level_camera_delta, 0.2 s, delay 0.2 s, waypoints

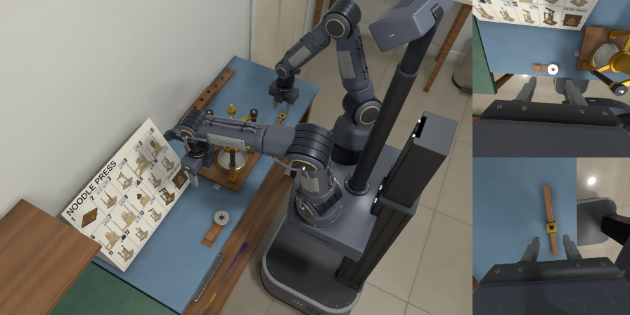R 179 1209 1130, 0 100 0, 85 0 -53, 47. L -113 1006 673, 0 100 0, 49 0 87, 60. Base. Camera 2077, -1 81 59, 100 1 0

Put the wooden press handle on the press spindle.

R509518510500495500500 L500501500 B500500500
